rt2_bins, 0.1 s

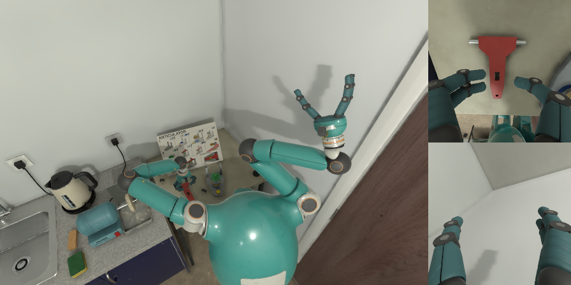R 129 -207 1682, 63 14 77, -56 -61 57, 126, tips 0 -75 146, 12 74 147, -12 74 147. L 378 288 905, 0 0 -100, 35 -93 0, 43, tips 0 32 131, 12 -29 130, -12 -29 130. Base. Camera -383 168 2045, 69 -6 -72, -14 -99 -5

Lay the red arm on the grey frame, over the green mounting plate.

0 128 128 128 128 128 128 0 128 128 128 128 128 128 128 128 128 128 130 123 128 128 129 165 128 128 127 128 126 129 128 126 129 128 128 128
